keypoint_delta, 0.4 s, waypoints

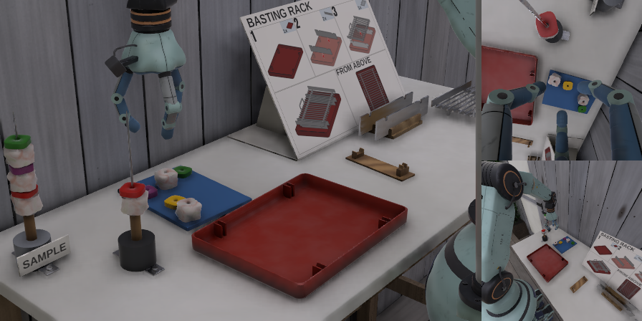R -135 429 1087, 0 100 -1, -49 1 87, 53, tips 0 -35 146, 30 17 146, -30 18 146. Base. Camera 618, -1 41 91, 100 1 0

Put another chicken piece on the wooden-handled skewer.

R533548523480501498519500504t500500500i500500500m500500500 B500500500
